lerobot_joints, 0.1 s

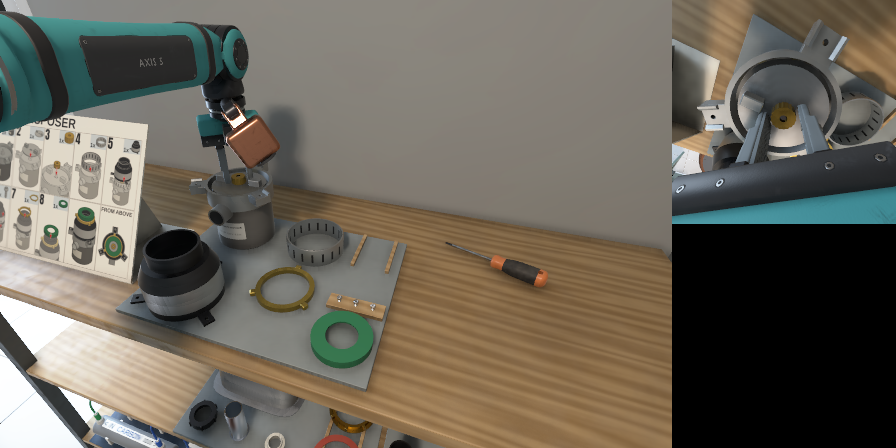R joints -1 15 79 0 85 143, 817 10 158, 0 0 -100, 61 -79 0, 34. Base. Camera 257 -358 461, 80 23 -55, 28 -96 0
{"j1.pos": -0.8, "j2.pos": 15.5, "j3.pos": 78.7, "j4.pos": 0.0, "j5.pos": 85.4, "j6.pos": 143.0, "grip.pos": 31, "forward.pos": 0.0, "left.pos": 0.0, "turn_left.pos": 0.0}

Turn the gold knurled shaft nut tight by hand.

{"j1.pos": -0.8, "j2.pos": 15.5, "j3.pos": 78.1, "j4.pos": 0.0, "j5.pos": 86.1, "j6.pos": 132.5, "grip.pos": 31, "forward.pos": 0.1, "left.pos": 0.1, "turn_left.pos": 0.0}
